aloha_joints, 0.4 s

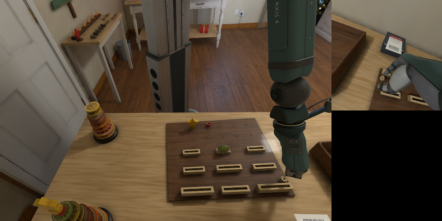R joints 24 85 66 1 40, 655 -226 84, 12 37 -92, 55 -80 -25, 18, tips 15 24 125, 15 69 126, 7 44 74. Torso joints 902. Base. Camera 597 -621 564, -55 43 -71, 67 74 -7
[0.415, 1.491, 1.157, 0.013, 0.696, 0.18, 0.015, 0.024, 0.125, 0.015, 0.069, 0.126, 0.007, 0.044, 0.074, 0.902, 0.000, 0.000, 0.000]

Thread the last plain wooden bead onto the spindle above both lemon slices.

[0.382, 1.486, 1.217, -0.176, 0.147, 0.18, 0.015, 0.024, 0.125, 0.015, 0.069, 0.126, 0.007, 0.044, 0.073, 0.902, 0.000, 0.000, 0.000]
